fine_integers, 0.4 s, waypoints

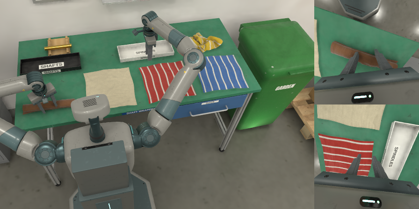R 588 -357 990, 0 0 -100, 100 1 0, 43. L 388 241 894, 12 -1 -99, -44 90 -7, 60. Base. Camera -653 -50 2195, 58 -18 -80, -23 -97 5
58808,-35683,99024,22128,22260,15,4251,38833,24102,89383,-6864,29431,-607,6013,0,0,0

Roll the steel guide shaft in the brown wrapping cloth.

58863,-35655,98997,22129,22263,8,4252,38830,24114,90028,-6874,29550,-383,6017,2,2,0
